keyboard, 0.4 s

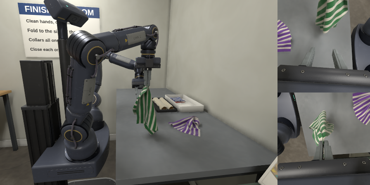R 42 114 699, 0 100 0, 99 0 15, 2. L 24 229 886, 10 77 -63, -99 1 -15, 46. Base. Camera 401, 0 22 97, 100 -1 0

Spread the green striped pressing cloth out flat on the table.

-
